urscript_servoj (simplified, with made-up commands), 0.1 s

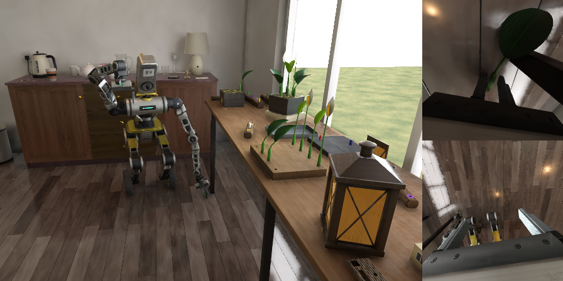R joints 154 21 -133 68 -34 105 -149, 429 -184 903, 0 0 -100, 0 -100 0, 110. L joints 12 26 -106 26 -11 -19 -84, 175 423 25, 21 31 -93, 28 89 36, 23. Torso joints 22. Base. Camera 2218 -277 1315, -88 32 -35, 34 94 1
right: servoj([2.6811, 0.3682, -2.3197, 1.1866, -0.5980, 1.8243, -2.5980])
right: rq_move(0)
left: servoj([0.2051, 0.4496, -1.8533, 0.4462, -0.1854, -0.3254, -1.4699])
left: rq_move(201)
set_torso([0.022])
set_base([0.000, 0.000, 0.0000])

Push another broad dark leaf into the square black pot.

left: rq_move(255)
